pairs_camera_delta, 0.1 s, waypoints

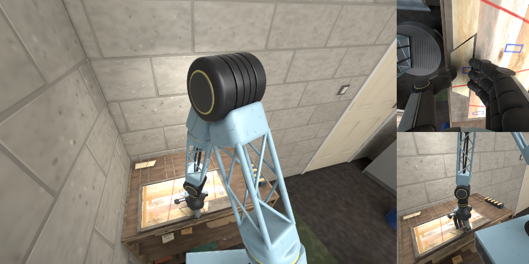R -18 418 820, -2 74 68, -24 -66 71, 25, tips 0 -26 176, 30 22 178, 0 22 178, -30 23 178. Base. Camera 885, 0 -79 -61

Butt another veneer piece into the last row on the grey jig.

position x=-5 y=+1 z=+2 rotation rx=+0.1 ry=+0.0 rz=+0.0 grip=-15 thumb thumb_x=+0 thumb_y=+4 thumb_z=-1 index index_x=+0 index_y=-3 index_z=+0 middle middle_x=+0 middle_y=-2 middle_z=+0 ring ring_x=+0 ring_y=-1 ring_z=-1 | base forward=+0 left=+0 turn_left=-0.1
